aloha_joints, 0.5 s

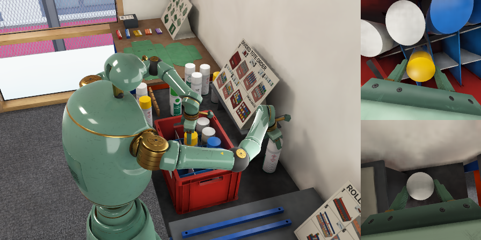R joints 84 35 -67 66 83 -93 -108, 700 -317 193, 40 -12 -91, -28 -96 0, 63. L joints 104 2 -97 98 -118 99 16, 400 -62 199, 0 0 -100, -76 -65 1, 67. Torso joints 270. Base. Camera -332 -957 1264, 46 61 -64, 80 -59 1
[1.813, 0.043, -1.696, 1.710, -2.054, 1.726, 0.273, 0.61, 1.464, 0.610, -1.178, 1.148, 1.450, -1.629, -1.881, 0.57, 0.270, 0.000, 0.000, 0.000]

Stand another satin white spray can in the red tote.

[1.887, 0.063, -1.648, 1.729, -2.001, 1.782, 0.242, 0.61, 1.555, 0.627, -1.193, 1.164, 1.554, -1.711, -1.898, 0.48, 0.269, 0.000, 0.000, 0.000]
